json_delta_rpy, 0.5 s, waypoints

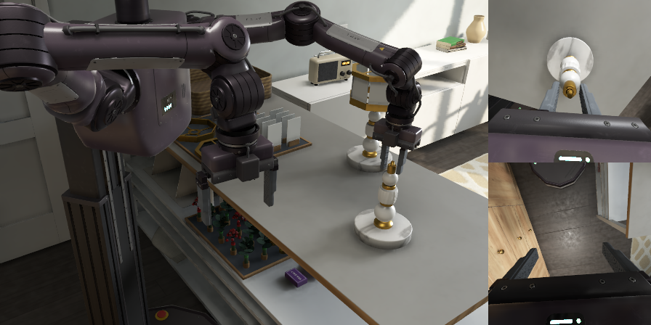R 383 -279 1120, 0 0 -100, 69 72 0, 110. L 630 257 957, 0 0 -100, 93 -37 0, 34. Base. Camera 614 -947 1594, -27 83 -48, 95 31 -1

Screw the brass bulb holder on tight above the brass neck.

{"right": {"position": {"x": -0.1, "y": 0.0, "z": 0.1}, "rotation": {"roll": 0.0, "pitch": 0.0, "yaw": 0.4}}, "left": {"position": {"x": -1.7, "y": 2.5, "z": 41.0}, "rotation": {"roll": 0.0, "pitch": -0.1, "yaw": -0.4}}, "base": {"forward": -0.5, "left": 0.4, "turn_left": 0.0}}
